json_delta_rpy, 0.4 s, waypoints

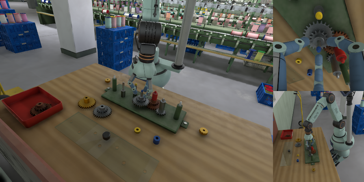R 366 204 89, 0 0 -100, -51 86 0, 40, tips 0 -29 146, 24 14 146, -24 15 146. Base. Camera 841 449 446, -72 -42 -55, -54 84 8

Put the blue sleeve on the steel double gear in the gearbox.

{"arm": {"position": {"x": 42.9, "y": 48.8, "z": 34.0}, "grip": 0.30, "thumb": {"thumb_x": 0.0, "thumb_y": -0.4, "thumb_z": 1.0}, "index": {"index_x": 1.6, "index_y": 1.0, "index_z": 1.0}, "middle": {"middle_x": -1.1, "middle_y": 0.6, "middle_z": 1.0}}, "base": {"forward": -0.1, "left": 0.0, "turn_left": 0.0}}
